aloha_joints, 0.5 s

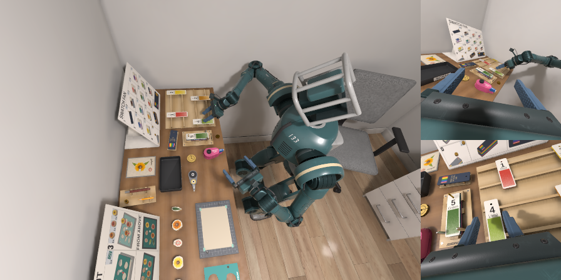R joints 49 77 -59 134 -140 66 63, 453 -294 66, 69 0 -73, 1 -100 0, 51. L joints 0 14 10 142 -98 73 -26, 360 104 186, 46 -89 -7, -88 -46 9, 110. Torso joints 297. Base. Camera 585 491 1004, -13 -54 -83, -99 12 7
[0.002, 0.252, 0.180, 2.484, -1.715, 1.267, -0.448, 1.00, 0.853, 1.349, -1.024, 2.344, -2.444, 1.151, 1.097, 0.46, 0.297, 0.000, 0.000, 0.000]

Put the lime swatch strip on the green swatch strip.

[0.002, 0.252, 0.180, 2.485, -1.716, 1.267, -0.447, 1.00, 0.847, 1.348, -1.027, 2.333, -2.446, 1.143, 1.091, 0.46, 0.297, 0.000, 0.000, 0.000]
